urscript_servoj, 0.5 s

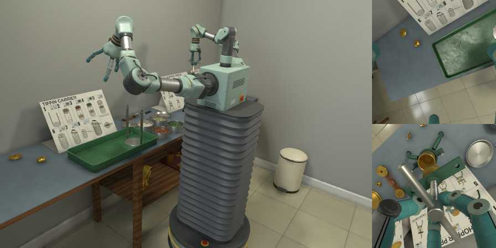R joints 127 54 -111 74 -120 132 129, 506 -435 1180, 0 0 -100, 93 38 0, 8, tips 0 -11 146, 13 7 146, -9 6 146. L joints 118 76 -70 104 -153 148 -127, 424 498 1261, 47 14 -87, 3 -99 -14, 142, tips 0 82 147, 71 -41 147, -71 -41 147. Torso joints 382. Base. Camera -668 1412 1564, 51 -78 -38, -82 -57 7
servoj([2.2082, 0.9363, -1.9359, 1.2988, -2.1030, 2.2965, 2.2495]) # right
rq_move(240) # right
set_thumb([0.000, -0.011, 0.146]) # right
set_index([0.013, 0.007, 0.146]) # right
set_middle([-0.009, 0.006, 0.146]) # right
servoj([2.0668, 1.3279, -1.2251, 1.8096, -2.6679, 2.5836, -2.2159]) # left
rq_move(0) # left
set_thumb([0.000, 0.082, 0.147]) # left
set_index([0.071, -0.041, 0.147]) # left
set_middle([-0.071, -0.041, 0.147]) # left
set_torso([0.382])
set_base([0.000, 0.000, 0.0000])

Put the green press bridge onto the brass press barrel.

servoj([2.2020, 1.0075, -1.9267, 1.3896, -2.1150, 2.2810, 2.3011]) # right
rq_move(255) # right
set_thumb([0.002, 0.001, 0.140]) # right
set_index([-0.005, -0.004, 0.134]) # right
set_middle([0.004, -0.001, 0.138]) # right
servoj([2.0675, 1.3290, -1.2249, 1.8110, -2.6678, 2.5844, -2.2162]) # left
set_base([0.000, 0.000, -0.0002])
